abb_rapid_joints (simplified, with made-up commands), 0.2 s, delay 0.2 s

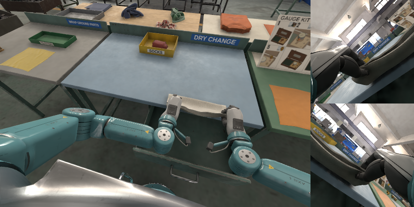R joints 42 51 -83 120 -43 -71 101, 493 -192 930, 71 0 -71, 71 0 71, 5, tips 15 31 125, 21 50 126, 5 53 126. L joints 47 19 -90 106 -40 -87 92, 493 20 930, 71 0 -71, -71 0 -71, 4, tips 15 -32 126, 22 -50 126, 4 -51 126. Torso joints 348. Base. Head 15 53. Camera 126 20 1396, 58 16 -80, 26 -97 0
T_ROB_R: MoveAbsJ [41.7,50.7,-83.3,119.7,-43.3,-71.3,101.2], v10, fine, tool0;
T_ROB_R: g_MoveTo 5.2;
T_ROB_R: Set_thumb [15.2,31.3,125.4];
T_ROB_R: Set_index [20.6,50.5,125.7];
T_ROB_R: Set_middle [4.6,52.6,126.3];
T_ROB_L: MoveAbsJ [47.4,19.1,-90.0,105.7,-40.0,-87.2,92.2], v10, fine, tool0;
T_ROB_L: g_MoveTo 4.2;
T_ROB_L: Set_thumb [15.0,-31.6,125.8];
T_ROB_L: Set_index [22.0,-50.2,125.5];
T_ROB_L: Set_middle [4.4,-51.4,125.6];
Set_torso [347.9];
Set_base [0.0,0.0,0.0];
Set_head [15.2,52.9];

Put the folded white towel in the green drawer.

T_ROB_R: MoveAbsJ [41.9,51.1,-83.1,121.1,-41.7,-71.8,99.7], v30, fine, tool0;
T_ROB_R: g_MoveTo 0.0;
T_ROB_R: Set_thumb [16.6,47.4,120.7];
T_ROB_R: Set_index [19.8,40.7,122.1];
T_ROB_R: Set_middle [4.3,47.5,123.8];
T_ROB_L: MoveAbsJ [47.4,19.4,-89.5,107.1,-39.0,-87.8,91.3], v30, fine, tool0;
T_ROB_L: g_MoveTo 0.0;
T_ROB_L: Set_thumb [15.9,-49.4,120.8];
T_ROB_L: Set_index [20.5,-41.7,122.1];
T_ROB_L: Set_middle [4.7,-48.2,124.0];
Set_base [0.1,-0.1,0.0];
Set_head [15.0,52.9];
